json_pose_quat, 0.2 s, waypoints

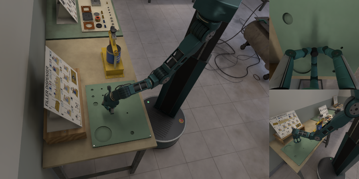R 515 -280 835, 0 -1 -100, -26 96 -1, 19, tips 0 -17 151, 16 9 152, -15 9 152. Base. Camera 1084 73 1974, -56 -22 -80, -51 85 13
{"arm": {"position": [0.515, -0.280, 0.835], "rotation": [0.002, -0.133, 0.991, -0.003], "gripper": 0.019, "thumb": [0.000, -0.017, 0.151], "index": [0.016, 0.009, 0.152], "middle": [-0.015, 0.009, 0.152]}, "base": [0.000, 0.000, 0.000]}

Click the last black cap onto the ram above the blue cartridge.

{"arm": {"position": [0.438, -0.326, 0.895], "rotation": [0.000, -0.092, 0.996, 0.002], "gripper": 0.004, "thumb": [0.000, -0.008, 0.147], "index": [0.003, 0.002, 0.145], "middle": [-0.001, 0.001, 0.145]}, "base": [0.000, 0.000, -0.001]}
